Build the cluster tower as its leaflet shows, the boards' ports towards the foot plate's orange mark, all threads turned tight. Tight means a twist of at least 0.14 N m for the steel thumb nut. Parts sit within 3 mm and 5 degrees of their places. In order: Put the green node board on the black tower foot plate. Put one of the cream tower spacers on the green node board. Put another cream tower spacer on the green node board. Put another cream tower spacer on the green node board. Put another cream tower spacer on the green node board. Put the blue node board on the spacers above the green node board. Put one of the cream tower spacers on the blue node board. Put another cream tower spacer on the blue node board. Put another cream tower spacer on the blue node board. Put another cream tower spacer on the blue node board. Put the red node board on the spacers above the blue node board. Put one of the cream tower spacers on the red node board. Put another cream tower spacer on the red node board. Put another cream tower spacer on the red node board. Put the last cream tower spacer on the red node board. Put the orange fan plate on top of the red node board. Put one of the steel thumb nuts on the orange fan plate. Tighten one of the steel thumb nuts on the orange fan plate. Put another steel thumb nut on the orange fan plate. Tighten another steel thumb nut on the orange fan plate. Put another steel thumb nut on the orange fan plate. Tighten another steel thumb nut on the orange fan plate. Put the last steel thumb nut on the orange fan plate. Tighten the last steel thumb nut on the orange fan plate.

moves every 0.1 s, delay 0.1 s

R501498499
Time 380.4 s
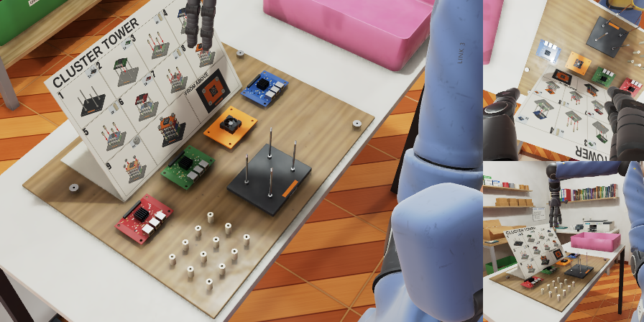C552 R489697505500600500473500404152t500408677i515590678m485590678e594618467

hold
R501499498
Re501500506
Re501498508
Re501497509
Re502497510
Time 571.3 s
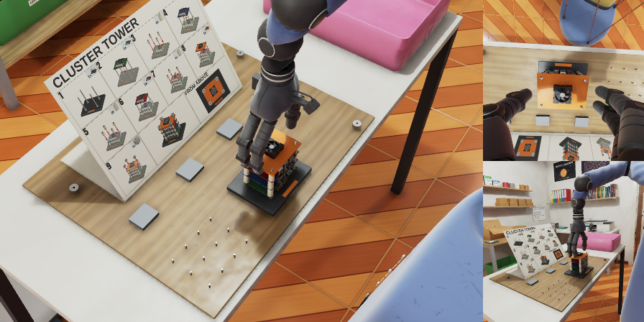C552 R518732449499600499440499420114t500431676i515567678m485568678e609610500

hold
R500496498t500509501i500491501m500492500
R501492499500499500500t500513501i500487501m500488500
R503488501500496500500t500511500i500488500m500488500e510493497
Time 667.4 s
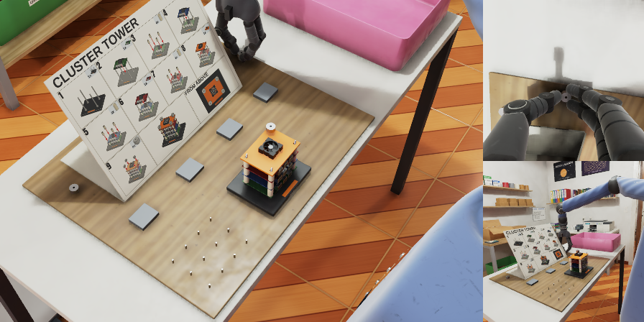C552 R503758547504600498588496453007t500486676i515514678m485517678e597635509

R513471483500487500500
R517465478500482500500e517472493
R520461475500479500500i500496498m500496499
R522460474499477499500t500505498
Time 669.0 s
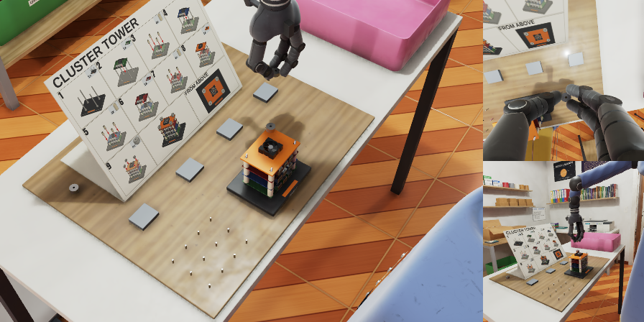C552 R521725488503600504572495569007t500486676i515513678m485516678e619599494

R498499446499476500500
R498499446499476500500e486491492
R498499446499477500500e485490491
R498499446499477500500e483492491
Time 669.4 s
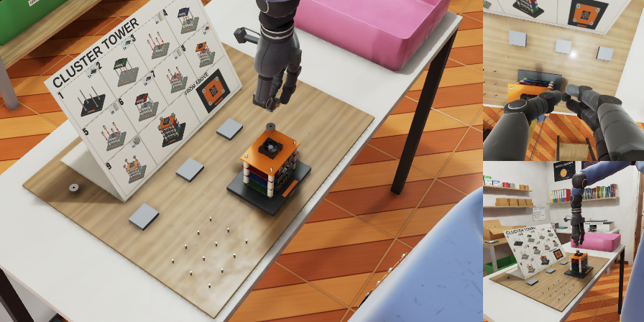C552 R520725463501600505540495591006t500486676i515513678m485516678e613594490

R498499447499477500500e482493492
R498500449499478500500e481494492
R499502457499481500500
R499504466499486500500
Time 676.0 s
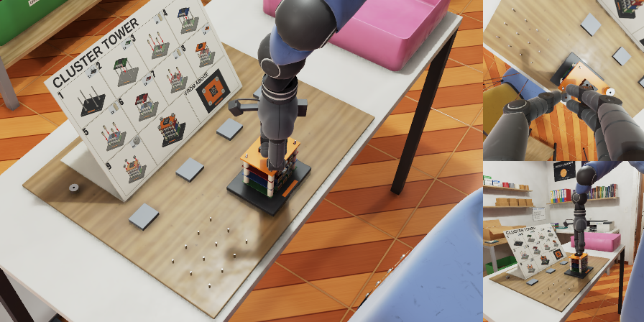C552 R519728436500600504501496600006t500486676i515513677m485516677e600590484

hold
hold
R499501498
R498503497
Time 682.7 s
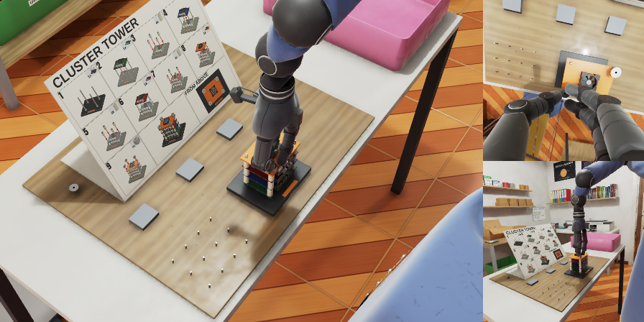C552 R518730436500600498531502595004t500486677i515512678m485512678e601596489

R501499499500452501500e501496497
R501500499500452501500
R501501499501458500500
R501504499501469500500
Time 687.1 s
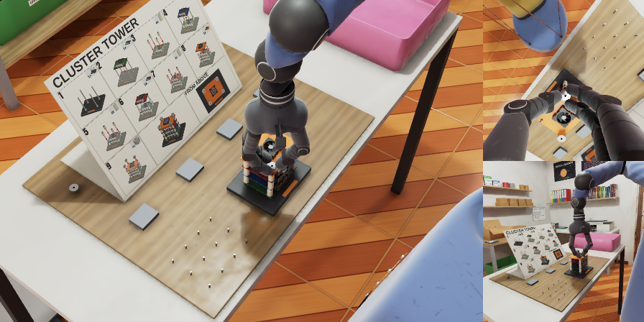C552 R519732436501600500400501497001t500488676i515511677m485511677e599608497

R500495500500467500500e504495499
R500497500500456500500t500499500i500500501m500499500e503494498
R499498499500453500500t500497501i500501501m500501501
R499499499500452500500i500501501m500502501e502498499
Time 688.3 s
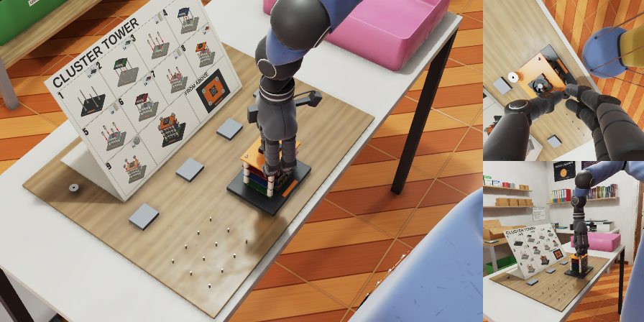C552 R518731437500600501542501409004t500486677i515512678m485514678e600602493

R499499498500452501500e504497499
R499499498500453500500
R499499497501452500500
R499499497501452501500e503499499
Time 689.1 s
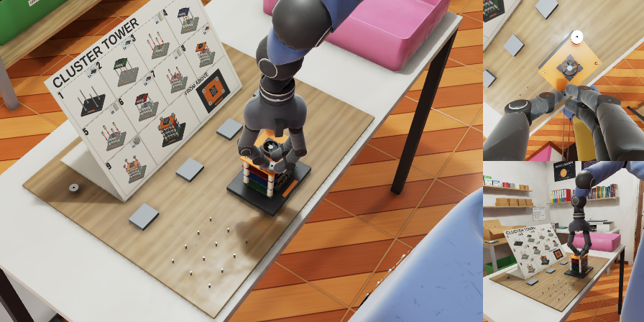C552 R517731436499600499593501537004t500486677i515512678m485513678e601599492

R500499497500452500500
R501499497500452500500e502497499
R501499498500452501500
R501499498500452501500e502496498
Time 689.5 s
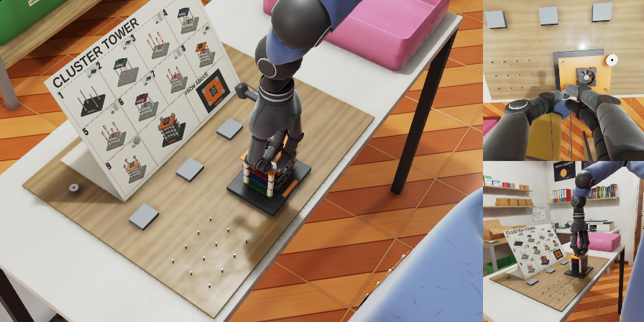C552 R518731436499600499554502584004t500486677i515512678m485513678e601598490

R501499498500453500500
R501498498501453500500
R501499499501452500500e501497498
R501500499500452500500
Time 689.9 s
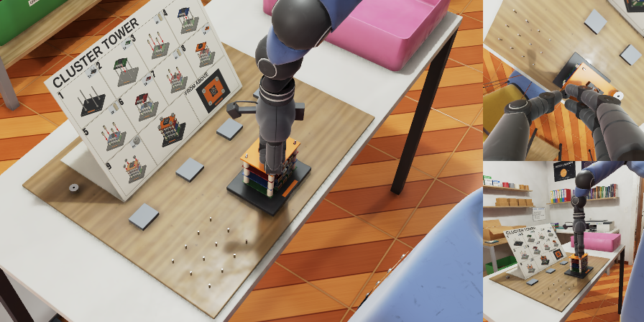C552 R518731436500600499486501599004t500486677i515512678m485513678e600595489

R501501499500455500500e500498498
R501504499500469500500
R500505499500484500500
hold
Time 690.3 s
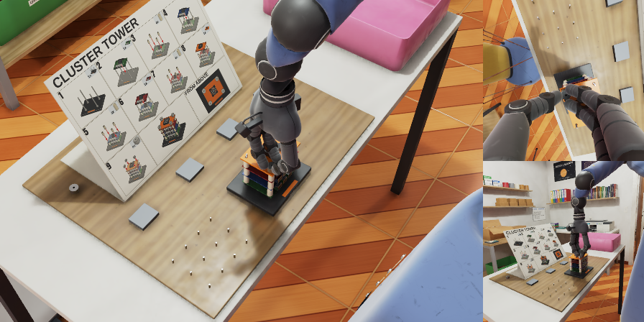C552 R519733436501600499441501581004t500486677i515512678m485513678e599595488

R500502498500499500500
hold
Rm500500501
R500501499500502500500
R500501498500511500500
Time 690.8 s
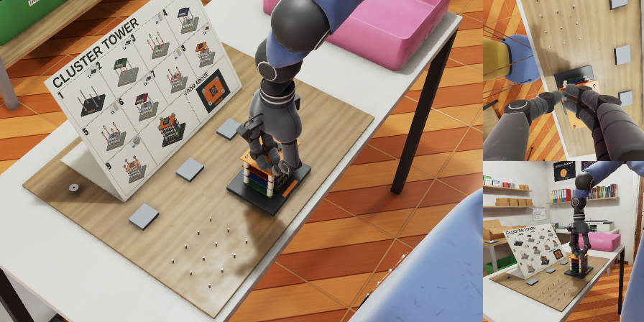C552 R519733436501600499441501581004t500486677i515513678m485513678e600595488

R499502498500522500500e500504503
R499502498500534500500
R499501498500544500500e501507505
R498502498500548499500m500499500
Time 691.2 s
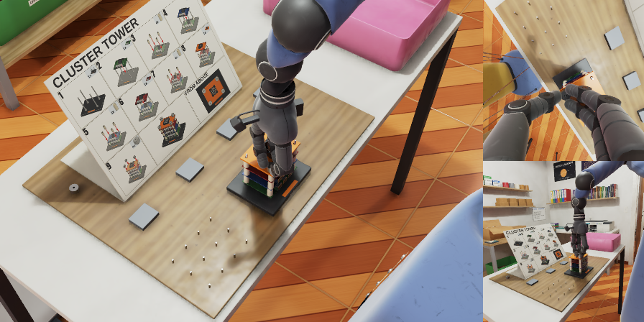C552 R518733436500600499483501599005t500485677i515512678m485513678e600596489

R498502499500549499500e500507506
R499501499500549500500
R499501499500549500500i500501501e503508506
R499502500500549500500
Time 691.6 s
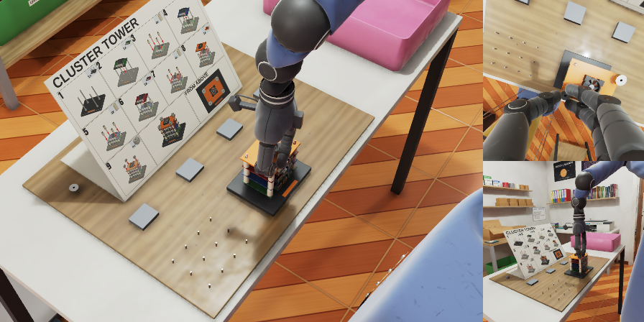C552 R518733436499600499551501586005t500485677i515512678m485513678e600598491

R499501500500549500500t500502499e501507505
R499501500500549500500m500499499
R499502500500549500500e500506505
R499502500500550499500
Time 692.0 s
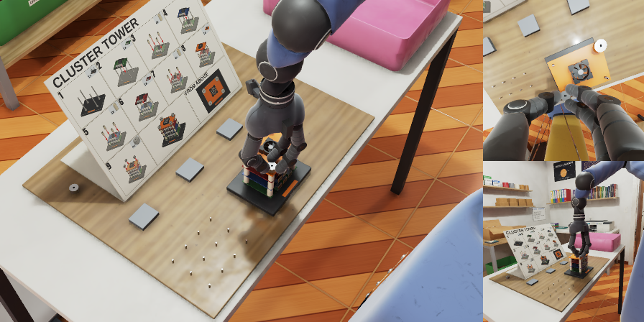C552 R517733436498600500595502532005t500485677i515512678m485513678e600600492

R500501500500550499500e500506504
R500501500500549500500
R501501500500549500500t500502500e501506504
R501501500500549500500m500498500
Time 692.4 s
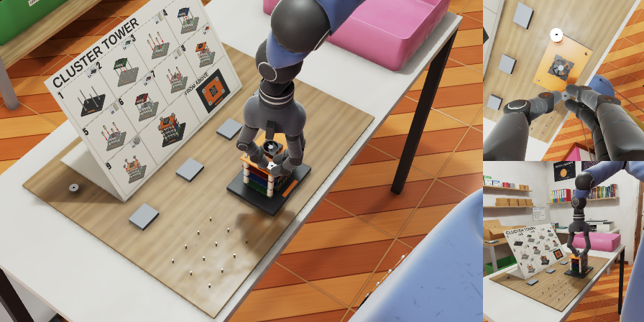C552 R517733437498600501592502461005t500485677i515513678m485513678e600602493

R501501500500549499500t500503500e499505504
R501501500500549499500
R501501500500549500500t500503499e500506503
R502502499500549500500
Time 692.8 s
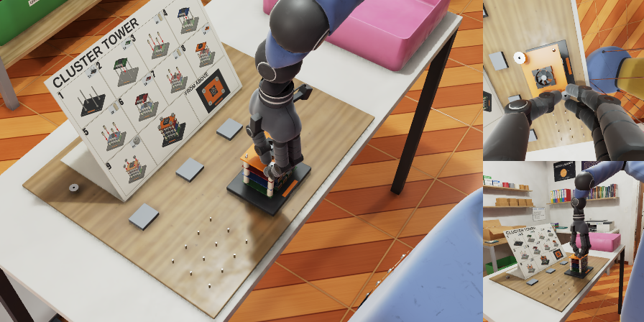C552 R518733437499600501545502411005t500486677i515513678m485513678e599603494

R502501499500549499500e500506504
R502501499500549499500
R502501498500549500500e500506503
R502501498500549500500
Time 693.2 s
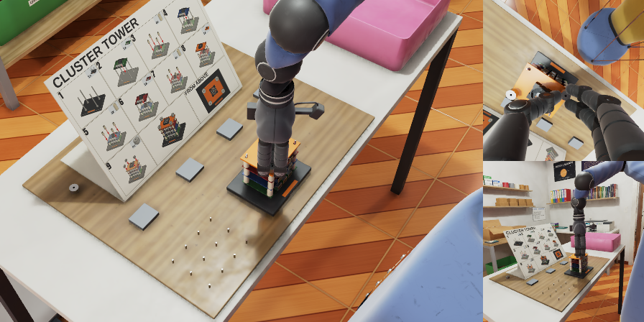C552 R518733437500600502475502403005t500486677i515513679m485513678e599604495

R502501498500549499500t500503499e500506504
R501501498500549499500i500500499m500497499
R501501497500549500500i500499499e501508505
R501501497500549500500
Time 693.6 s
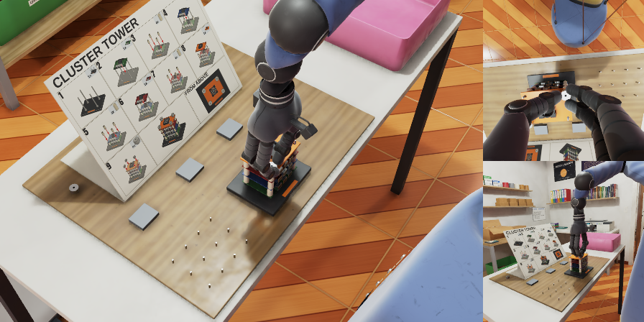C552 R519733437501600501418502443005t500486677i515513678m485513678e599606496

R501501497499548500500e503508505
R500501497499544500500i500499500
R500499497500533499500
R500496498500512499500
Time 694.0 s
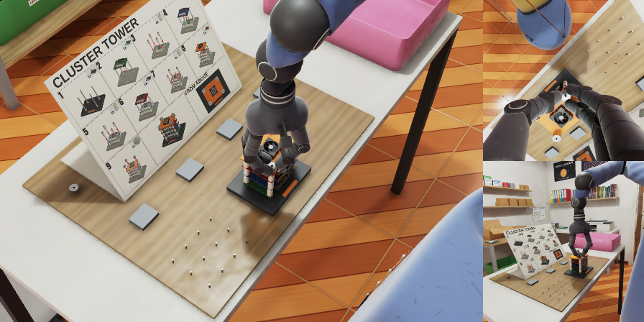C552 R519733437501600500400501499005t500486677i515513678m485513678e599608497

R500494499500489500500i500498500e504496498
R500495499500469501500e505494497
R500497499500457500500t500500499i500499500m500499500e502495498
R499499500500453500500t500498500m500501500
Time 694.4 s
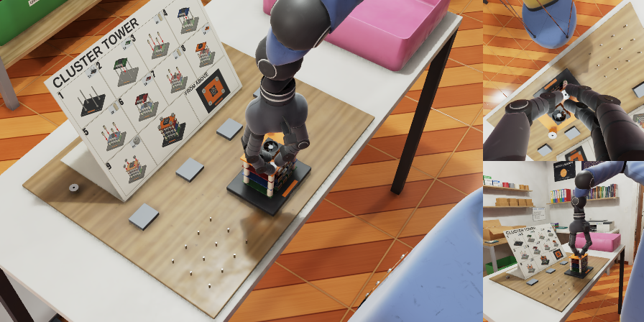C552 R519731437501600500407501463000t500488676i515512678m485511678e600606496

R499499500500452500500t500498501i500501500e502498499
R499499499501452501500m500502500
R499498499501452501500e502496498
R499499499500452500500
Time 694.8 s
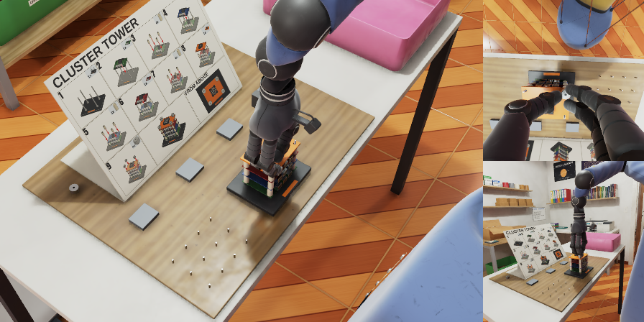C552 R519732437500600501454501411003t500486677i515513678m485511677e600604495

R498499499500452500500e502497499
R498499499500452500500
R498498498501452500500
R499499498501452501500e503498499
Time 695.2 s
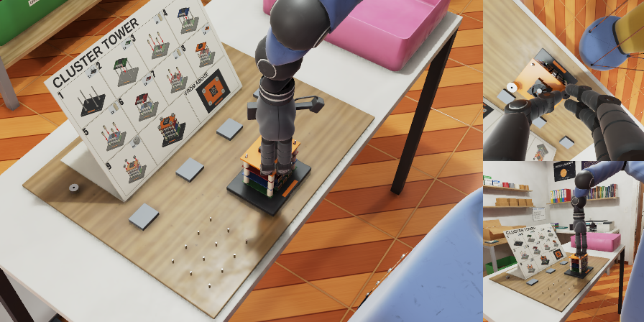C552 R518731437500600501524501403004t500486677i515513678m485513678e599603494

R499499498500453501500
R499499498500453500500e504498499
R499499498500452500500
R499499498500452500500e503498499
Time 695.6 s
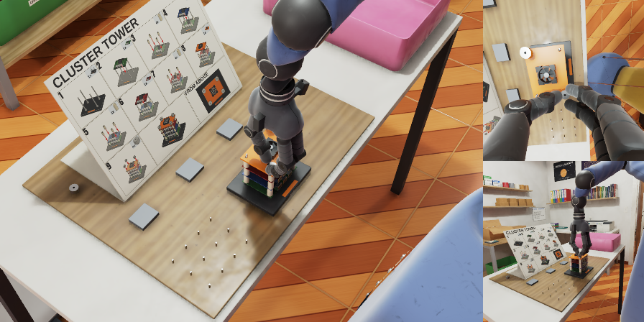C552 R518731437499600501586501450004t500486677i515513678m485513678e600601493

R499499498500452500500
R499499497501452501500e502498499
R499499497500453501500
R500498497500453500500e503497499
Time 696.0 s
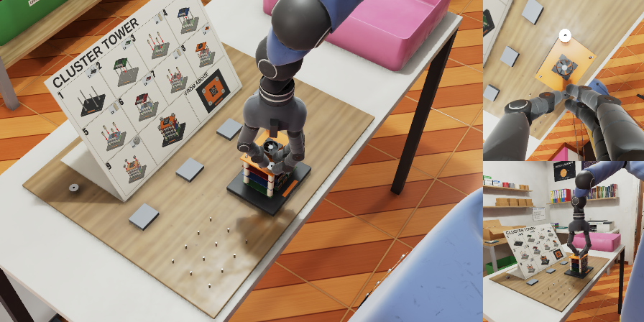C552 R517732436499600500600501509004t500486677i515513678m485513678e601600492

R500499498500452500500
R500499497500452501500e502497498
R501499498500452501500
R501499498501452500500
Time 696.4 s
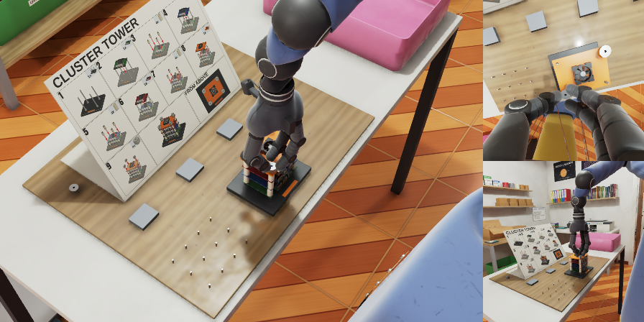C552 R518731436499600499569502572004t500486677i515513678m485513678e601598491

R501499498500453500500e501497498
R501499498500453500500
R501498498500452500500
R501499498500452500500e501497498
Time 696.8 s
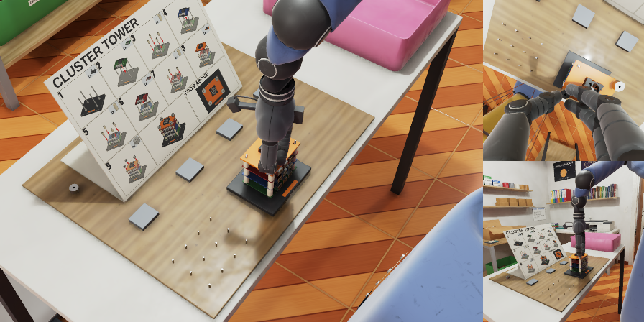C552 R518731436500600499505501600004t500486677i515513678m485513678e600596489

R501500499500452500500
R501501499500454501500e500497497
R501503499500467501500
R500505499500483500500
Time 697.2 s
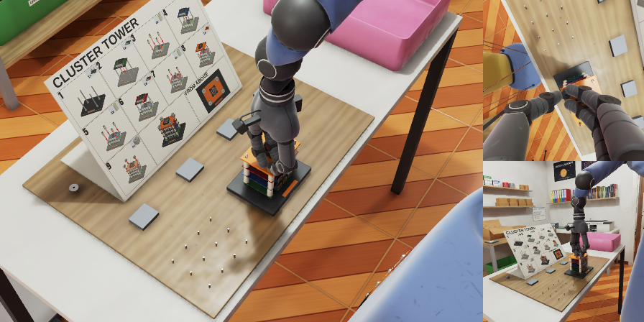C552 R519732436500600499446501584004t500486677i515513678m485513678e600594488

R500504499
R500502499501499500500
Rm500500501
hold
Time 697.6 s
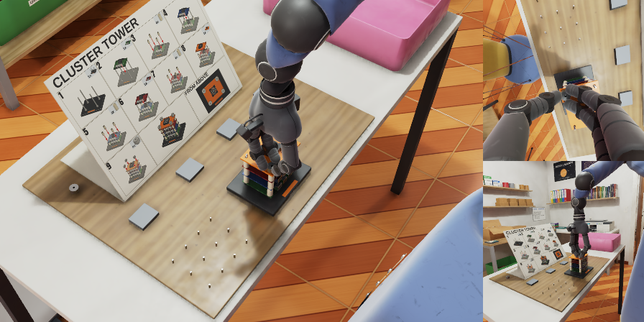C552 R519733436500600499441501581004t500486677i515513678m485512678e599594488

hold
R500502499500510500500i500499500
R500502499500521500500m500501501
R499502499499534499500e501507505
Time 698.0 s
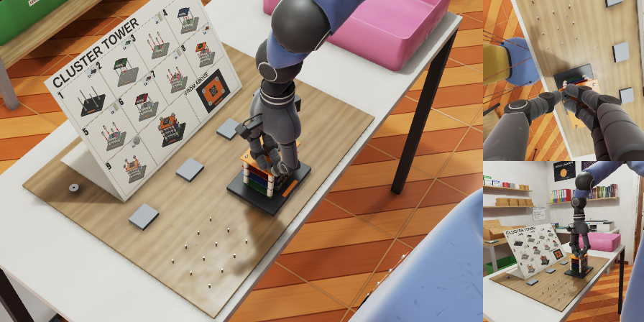C552 R518733436500600499458501591004t500486677i515512678m485513678e599595488

R499502498499543499500
R499502498500548500500
R499502499500549500500e501508506
R499501499500549499500m500499500
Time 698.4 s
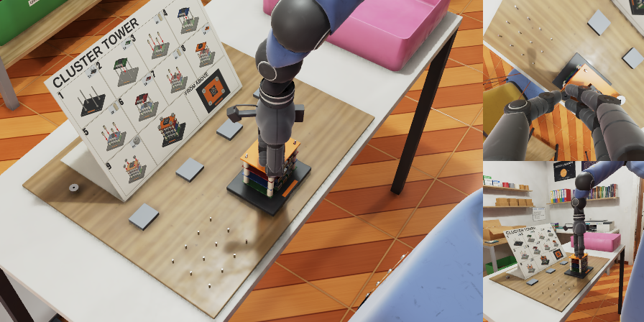C552 R518733436499600498517502599005t500485677i515512678m485513679e600597490

R499501499500549499500i500501501
R499502499500549500500t500501499m500499499e501508505
R499502499500549500500
R499501499500549500500m500499499e500506504
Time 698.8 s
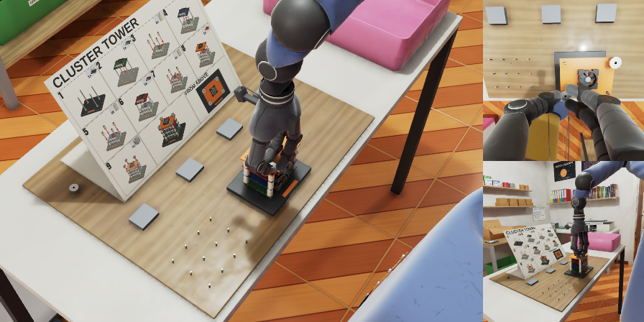C552 R517733436499600499577502564005t500485676i515512678m485513678e600599492

R500501500500549499500
R500501500500549499500m500498499e500506504
R500501500500549500500t500502500i500502501
R500501500500549500500e501506504
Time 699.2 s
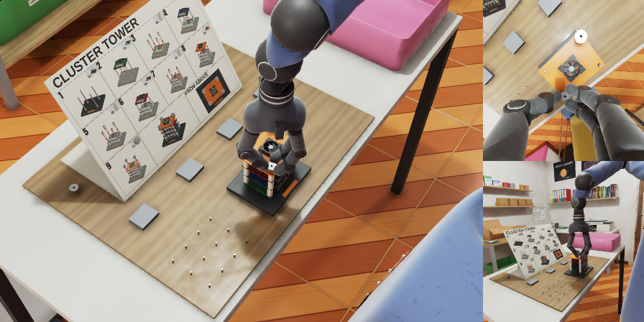C552 R517733437498600500600502498005t500485676i515512678m485513678e600601493

R500501500500549500500
R500501499500549499500e498505503
R501501500500549499500m500497500
R501501500500549500500e500506504
